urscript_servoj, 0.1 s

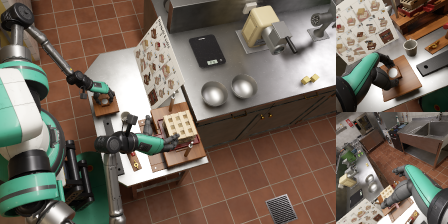R joints 87 54 -53 132 -122 96 -41, 451 -113 535, 55 62 -56, 65 -74 -18, 96, tips 15 -12 123, 21 106 124, 4 106 125, -13 107 122, -28 104 102. L joints -21 95 -34 131 -8 -29 108, 291 277 68, 1 -22 -97, -100 0 -1, 37, tips 15 -21 124, 24 -72 125, 7 -73 125, -10 -42 56, -22 -42 51. Torso joints 422. Base. Camera 287 -432 1424, 20 37 -90, 95 -30 9
servoj([1.5218, 0.9471, -0.9263, 2.2991, -2.1320, 1.6703, -0.7180]) # right
rq_move(0) # right
set_thumb([0.015, -0.012, 0.123]) # right
set_index([0.021, 0.106, 0.124]) # right
set_middle([0.004, 0.106, 0.125]) # right
set_ring([-0.013, 0.107, 0.122]) # right
set_little([-0.028, 0.104, 0.102]) # right
servoj([-0.3660, 1.6614, -0.5848, 2.2894, -0.1320, -0.4996, 1.8914]) # left
rq_move(158) # left
set_thumb([0.015, -0.021, 0.124]) # left
set_index([0.024, -0.072, 0.125]) # left
set_middle([0.007, -0.073, 0.125]) # left
set_ring([-0.010, -0.042, 0.056]) # left
set_little([-0.022, -0.042, 0.051]) # left
set_torso([0.422])
set_base([0.000, 0.000, 0.0000])

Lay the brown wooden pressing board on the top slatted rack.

servoj([1.5254, 0.9465, -0.9233, 2.2967, -2.1277, 1.6724, -0.7203]) # right
servoj([-0.2811, 1.7722, -0.5821, 2.3602, -0.0015, -0.4993, 1.8801]) # left
rq_move(198) # left
set_thumb([0.017, -0.043, 0.118]) # left
set_index([0.023, -0.061, 0.122]) # left
set_middle([0.006, -0.062, 0.122]) # left
set_ring([-0.011, -0.042, 0.057]) # left
set_torso([0.420])
